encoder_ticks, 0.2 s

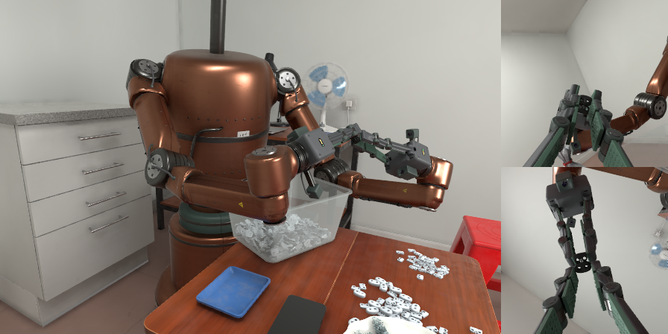R joints 63 3 -21 53 -58 82 59, 600 211 916, -41 89 17, -78 -25 -58, 23. L joints 33 23 20 73 -52 99 -115, 597 258 899, 3 -93 37, -77 -25 -58, 17. Torso joints 205. Camera 1235 -217 1022, -93 28 -25, 28 96 2
2763,2083,1810,2650,1382,2977,2716,23,2426,2311,2278,2877,1456,3175,743,17,205

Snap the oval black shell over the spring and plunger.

2760,2085,1810,2661,1382,2975,2723,16,2426,2311,2278,2877,1456,3175,743,10,205
